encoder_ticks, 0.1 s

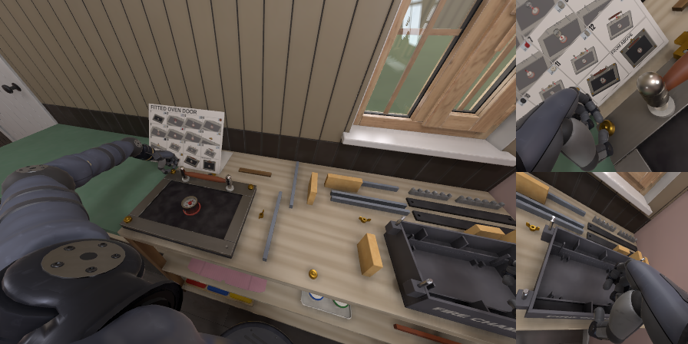R joints 6 73 3 132 55 -83 48, 440 -361 182, 0 0 -100, 99 -16 0, 18, tips 17 24 106, 17 70 107, 7 44 74, -10 40 66, -21 39 60. L joints 45 80 -64 54 118 -40 -39, 481 701 43, 0 0 -100, -100 -7 0, 4, tips 17 -32 107, 18 -60 108, 6 -43 74, -10 -40 66, -21 -39 60. Torso joints 659. Base. Head 28 42. Camera 124 39 597, 66 35 -67, 47 -88 0
2113,2876,2079,3550,2673,1103,2590,18,17,24,106,17,70,107,7,44,74,-10,40,66,-21,39,60,2563,2962,1324,2660,3395,1596,1606,4,17,-32,107,18,-60,108,6,-43,74,-10,-40,66,-21,-39,60,659,0,0,2048,2366,2527

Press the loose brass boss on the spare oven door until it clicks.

2113,2876,2079,3550,2673,1103,2590,18,16,24,107,17,69,107,7,43,74,-10,40,66,-21,39,60,2563,2963,1324,2660,3395,1596,1606,0,19,-41,101,20,-51,103,6,-43,73,-10,-40,64,-21,-39,58,659,0,0,2048,2365,2527
